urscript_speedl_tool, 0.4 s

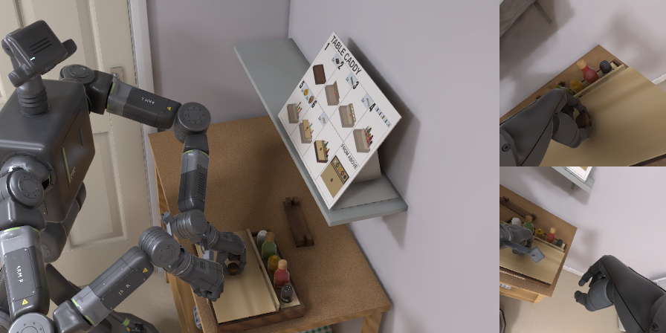R -79 1219 993, -6 100 8, 99 5 11, 3, tips 15 34 124, 16 60 125, 7 44 74, -10 40 66, -21 39 60. L -18 1391 1213, 5 100 -3, -94 4 -34, 6, tips 15 -31 124, 23 -59 126, 7 -45 63, -10 -43 56, -22 -42 51. Base. Camera 1468, 1 64 77, 100 -2 0

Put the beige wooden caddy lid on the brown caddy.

speedl(in_tool([0.000, 0.000, 0.000, 0.00, 0.00, 0.00]), a=5) # right
rq_move(247) # right
set_thumb([0.000, 0.000, 0.000]) # right
set_index([0.000, 0.000, 0.000]) # right
set_middle([0.000, 0.000, 0.000]) # right
set_ring([0.000, 0.000, 0.000]) # right
set_little([0.000, 0.000, 0.000]) # right
speedl(in_tool([0.000, -0.001, 0.013, 0.00, 0.00, 0.00]), a=5) # left
rq_move(255) # left
set_thumb([0.001, -0.006, -0.002]) # left
set_index([0.002, 0.002, -0.003]) # left
set_middle([0.000, 0.000, 0.000]) # left
set_ring([0.000, 0.000, 0.000]) # left
set_little([0.000, 0.000, 0.000]) # left
set_base([0.000, 0.000, 0.000])
